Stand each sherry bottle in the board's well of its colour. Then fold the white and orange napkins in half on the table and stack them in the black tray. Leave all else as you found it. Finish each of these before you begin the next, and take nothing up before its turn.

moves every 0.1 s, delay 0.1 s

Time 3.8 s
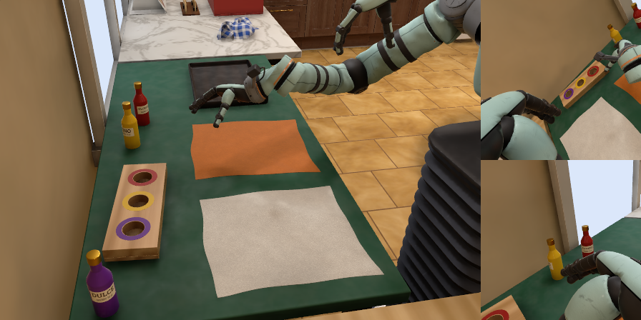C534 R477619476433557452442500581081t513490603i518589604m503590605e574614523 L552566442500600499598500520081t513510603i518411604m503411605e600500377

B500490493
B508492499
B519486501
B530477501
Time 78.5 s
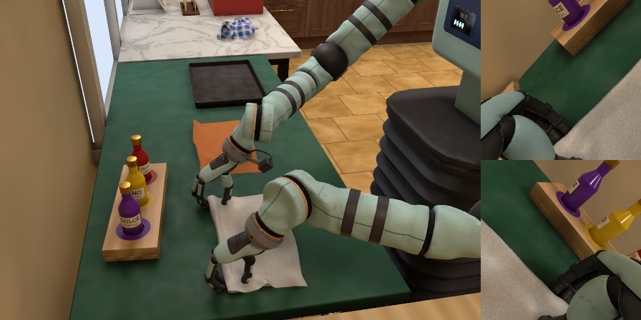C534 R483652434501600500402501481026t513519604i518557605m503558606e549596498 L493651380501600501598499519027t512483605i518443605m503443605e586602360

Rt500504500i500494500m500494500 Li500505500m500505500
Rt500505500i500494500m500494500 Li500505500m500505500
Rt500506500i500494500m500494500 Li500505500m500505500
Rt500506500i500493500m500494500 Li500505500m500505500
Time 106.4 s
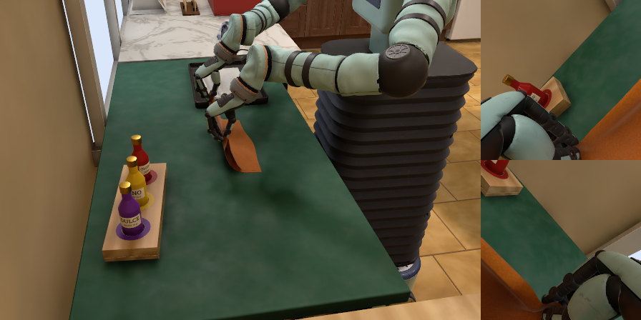C534 R475629522500600499402500480000t512528605i521537604m503539606e524590598 L486629470500600500598500521000t513472604i518463604m506464604e567575430

R522463505 L522463505
R521464506 L521464506
R520467510e494492506 L520467510
R519471516e488485515 L518471516
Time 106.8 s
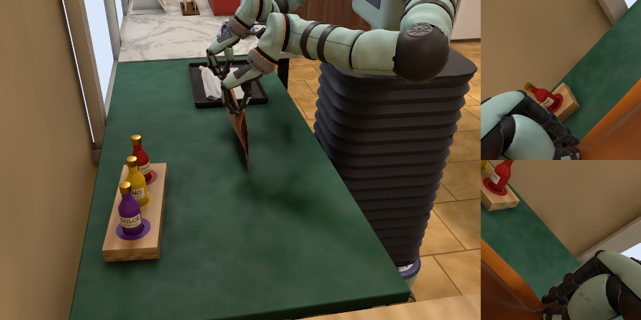C534 R483616524500600499402500480000t512528605i521537604m503539606e524591600 L494616471500600500598500521000t513472604i518463604m506464604e572565425

R515479528e492492524 L514478528
R512486539e499502532 L510486540
R508493546e504506538 L507493546500501499500
R506497549e507506541 L505496548
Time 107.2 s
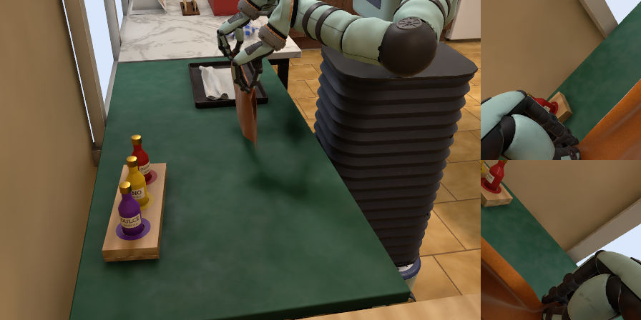C534 R490606538499600499402499480000t512528605i521537604m503539606e521588611 L501606485500600500598500520000t513472604i518463604m506464604e566563426

R506499549501501500500e509505542 L505498548
R506499548 L505499548
R506499548501501499500 L505498548500501500500
R506499548 L505498548
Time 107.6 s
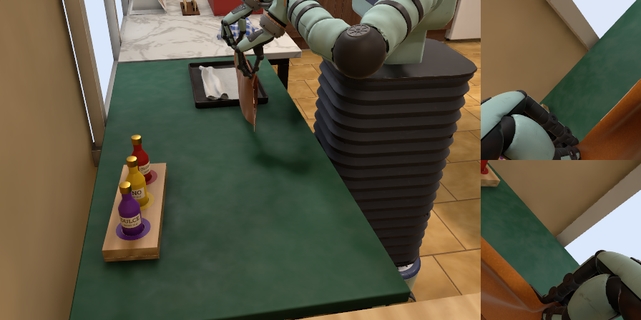C534 R492606556499600499402499480000t512528605i521537604m503539606e525590630 L502606503500600500598500520000t513472604i518463604m506464604e551569438

R506499548 L505499547
R506499549 L505498547
R506499548500501500500 L505498547500501500500
R505499547 L505499547
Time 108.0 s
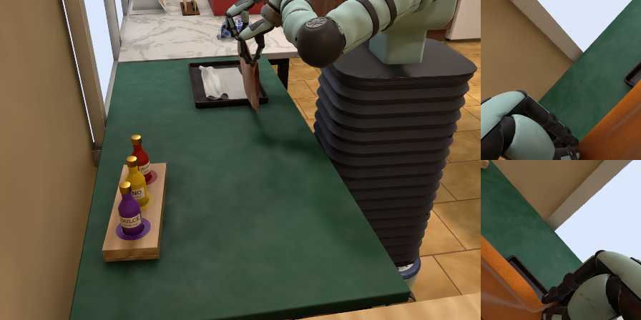C534 R494606580500600499402500481000t512528605i521537604m503539606e534589650 L504606527501600500598500519000t513472604i518463604m506464604e536571455

R505499547501501500500 L506499547
R506499547e536489536 L506498547
R506499547e539488533 L505498546501501500500
R506499547e540484531 L505498546
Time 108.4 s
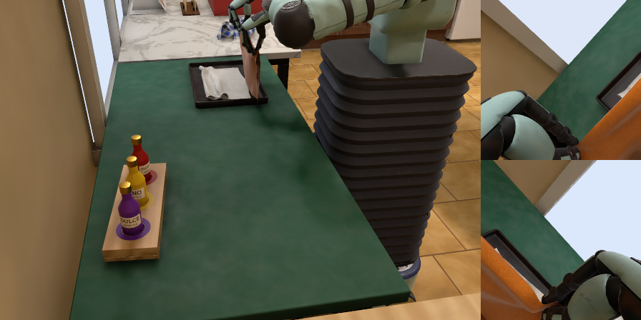C534 R496606601500600499402500482000t512528605i521537604m503539606e548585667 L505606548501600499598500518000t513472604i518463604m506464604e526568475

R506499546501501500500e539482527 L505498545
R506498544e538482523 L505498544e496493544
R505499538500501500500 L505498538501501501500e497488537
R504499529 L504498528
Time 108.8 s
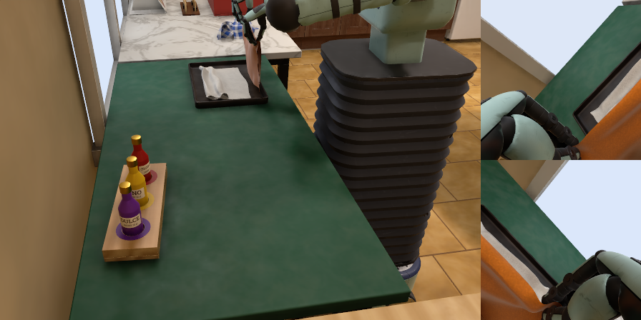C534 R498606621500600500401500483000t512528605i521537604m503539606e566577680 L507606568501600499598499518000t513472604i518463604m506464604e523566496

R502498515 L502498514
R501498504 L501498503
hold
hold
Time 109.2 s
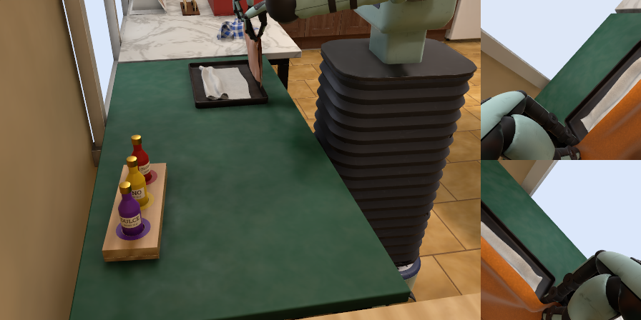C534 R498606627500600499401500483000t512528605i521537604m503539606e573574683 L507606574500600500599500517000t513472604i518463604m506464604e523563503

hold
hold
R502499499
R502499498 L502499498
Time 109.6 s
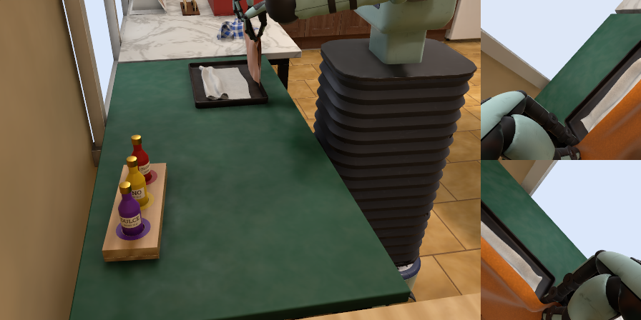C534 R498606627500600500401500483000t512528605i521537604m503539606e574574683 L507606574500600500599500517000t513472604i518463604m506464604e523563503

hold
R501498498
hold
L501498499
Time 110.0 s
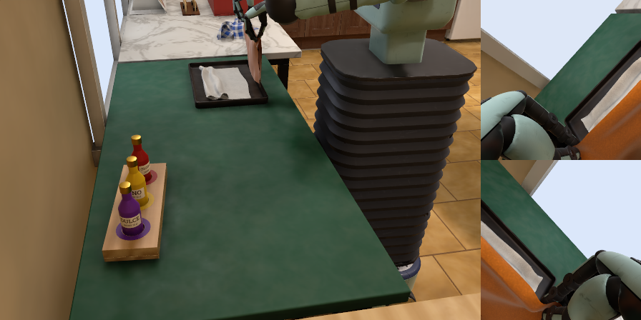C534 R499606627500600500401500483000t512528605i521537604m503539606e573574683 L507606574500600500599500517000t513472604i518463604m506464604e523564503

hold
hold
hold
hold
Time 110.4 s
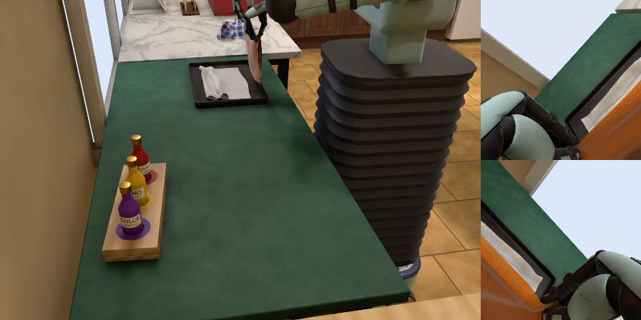C534 R499606627500600500401500483000t512528605i521537604m503539606e573574683 L507606574500600500599500517000t513472604i518463604m506464604e523563503

R492508497501500496500 L493509497500500496500
R483519496502500493500 L484519496501500493500
R477524495502500492500 L478525495502500493500
R476525494501500493500 L477527494502500493500
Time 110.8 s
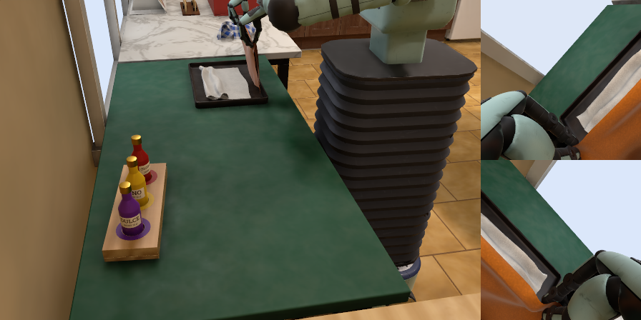C534 R494612626507600502402507483000t512528605i521537604m503539606e568576681 L503612573507600501598493517000t513472604i518463604m506464604e524568502

R478525495501500495500 L478526494501501494500
R480524496501500496500 L480524495501501496500
R481523496e486520482 L481524496501500498500
R481523496500500499500 L481524496
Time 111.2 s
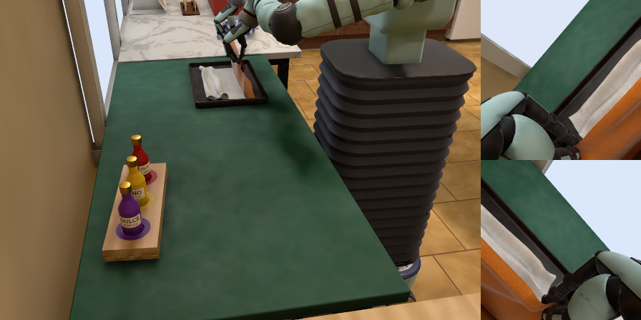C534 R485623624515599503403515484000t512528605i521537604m503539606e558583674 L494622571515599501597485516000t513472604i518463604m506464604e526575500

R480524496 L480524495501500500500
R479523496501500500500 L479524495
R481521496501500500500 L481522496501500500500
R483519496 L483519496
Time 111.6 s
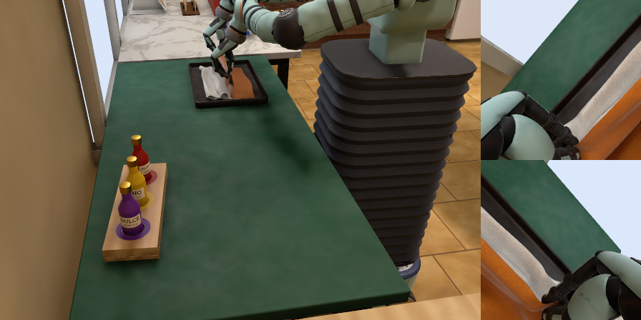C534 R474635623518598503403518483000t512528605i521537604m503539606e552590666 L484635569517599502597483517000t513472604i518463604m506464604e528578503

R484518496 L484518496
R485517497 L484518496
R485516497 L484517496
R486514497 L486514497e502496515
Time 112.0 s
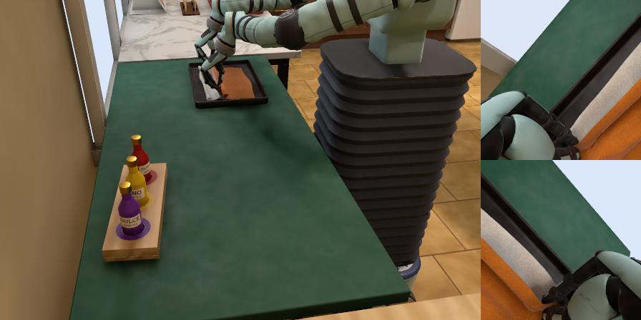C534 R467644621518598503403518483000t512528605i521537604m503539606e548593660 L476644568517598502597482517000t513472604i518463604m506464604e529580507

R492508498 L492507498
hold
hold
L502498499500500500500
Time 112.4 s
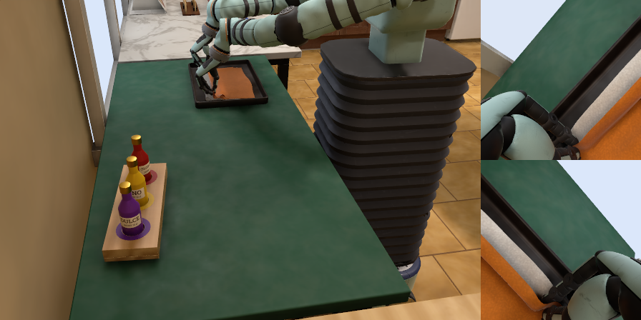C534 R464647621517598503403518483000t512528605i521537604m503539606e545595656 L473647568517599503597483516000t513472604i518463604m506464604e530579511

hold
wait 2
R501498499
hold
R501497498
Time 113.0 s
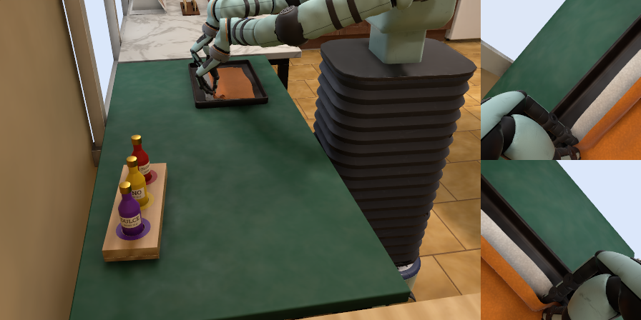C534 R464647621517598503403517484000t512528605i521537604m503539606e545595656 L473647568517598502597483517000t513472604i518463604m506464604e530579511

hold
R500498499
hold
hold
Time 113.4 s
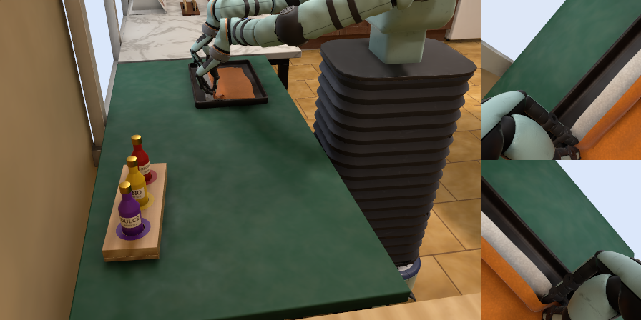C534 R463647621517598503403517484000t512528605i521537604m503539606e545595656 L473647568517598502597483517000t513472604i518463604m506464604e530579511

hold
Rt502516494i496495497m500496497 Lt501488496i498507496m498502498
Rt502504498i497506501m500508500 Lt500498499i500494501m498491501
Rt501490500i499519502m500518501 Lt500510501i500479502m498477502
Rt501485500i499524501m500525500 Lt500514501i500477501m500474501
Rt500483501i499522500m501520500 Lt500515501i499480500m500480500
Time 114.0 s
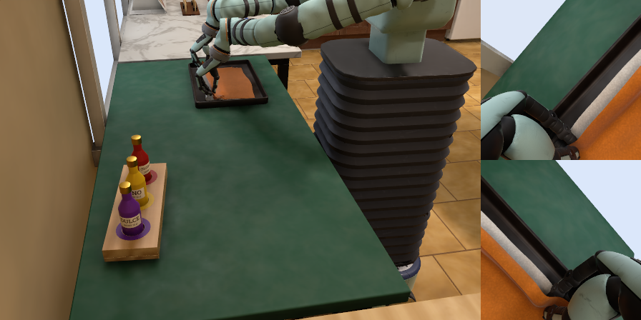C534 R463647621517598503403517484000t512530604i519541605m503542605e545595656 L473647568517598502597483517000t513471603i518459604m504460604e530579511

Rt500490500 Li499488499m500489499
Rt500496500i499505500 Lt500504500i500494500
Ri500501500m500501500 Lt500501500m500498500
hold
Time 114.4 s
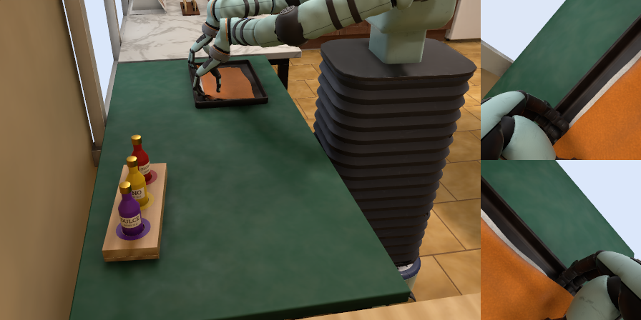C534 R463647621517598503403517484038t513514604i518565605m504565606e545595656 L473647568517598502597483517037t513486604i518436605m503436605e530579511

hold
R502492499499500502500 L502492499500500503500
R503480499499500507500 L502481499499500507500
R503473499498499511500 L503473499499500510500
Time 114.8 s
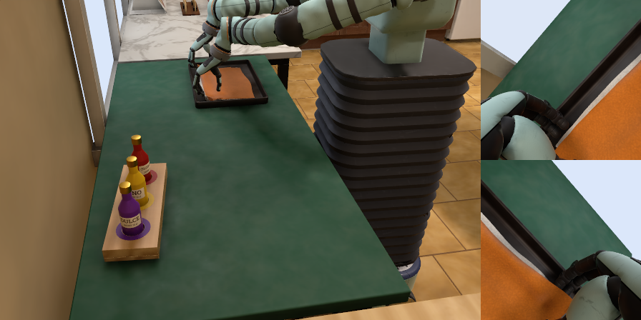C534 R463645620515599502402515483038t513514604i518564605m504565606e545595656 L473645568514599502598486517038t513486604i518435605m504435605e530579510

R503472500498499512500 L503471499499499511500
R503478500499500508500 L503478499499499509500
R501489500499500504500
R500497499 L500497500
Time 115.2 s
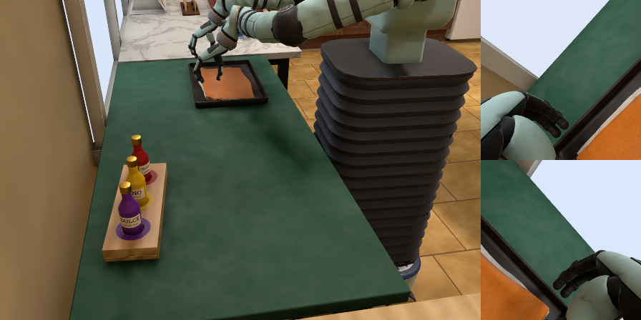C534 R464635621500600500402500483038t513514604i518564605m504565606e550593662 L473635567500600501598500517038t513486604i518435605m504435605e528577504

hold
L501498499
R509501500500500502500t500499500i500501500m500501500
R522506500499501506500
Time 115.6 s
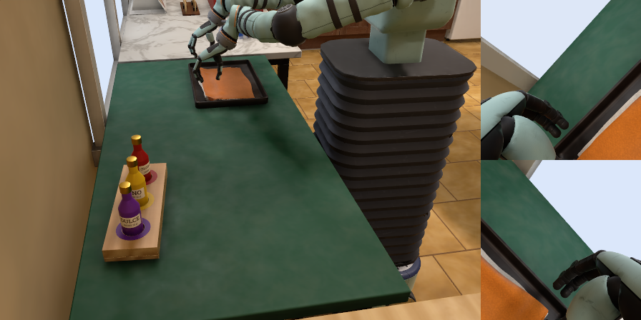C534 R464635621499600500402499482038t513514604i518565605m504565606e551593662 L473635568500600500598500517038t513486604i518435605m504435605e528577504

R530510501498501509500
R530513501498500509500
R523515501499500507500
R513516500500500504500
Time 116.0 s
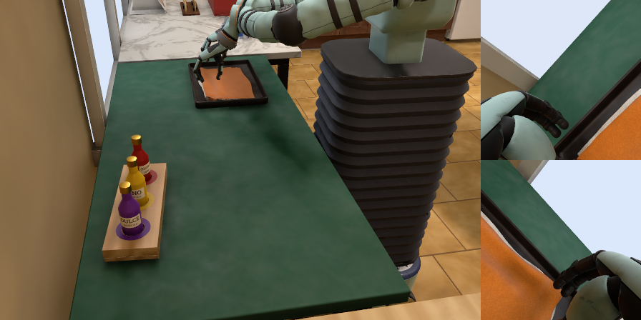C534 R475641621488599497402487483040t512513604i518565605m504566606e564598666 L473635568500600500598500517038t513486604i518435605m504435605e528577504

R506517499
R503517499
R505512499
R510504499
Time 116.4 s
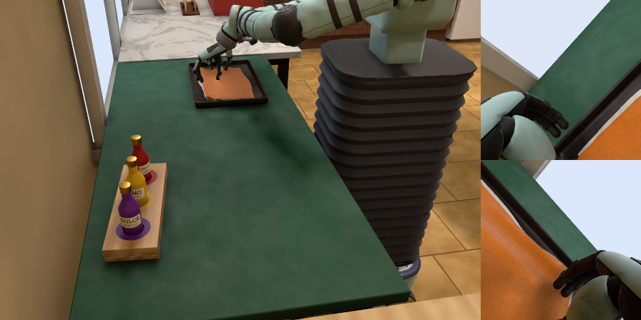C534 R477649621486599497402485483040t512513604i518565605m504566606e570601664 L473635567500600500598500517038t513486604i518435605m504435605e528577504

R514500499
R515499499
R514498499
R512495499t501497501
